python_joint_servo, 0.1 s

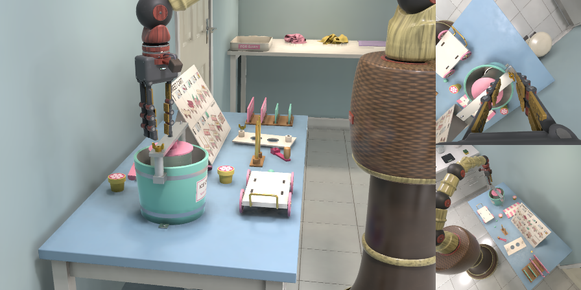R joints -29 61 9 48 0 62 75, 743 391 274, 0 -1 -100, 73 69 -1, 38. Torso joints 400. Base. Camera 542 1639 662, 4 -94 -33, -100 -5 0
arm.servo_j([-0.501, 1.063, 0.161, 0.837, -0.004, 1.077, 1.318])
arm.gripper.move(0.038)
torso.move(0.400)
base.move(0.000, 0.000, 0.000)

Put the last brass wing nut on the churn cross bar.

arm.servo_j([-0.457, 0.935, 0.218, 0.968, -0.003, 1.019, 1.283])
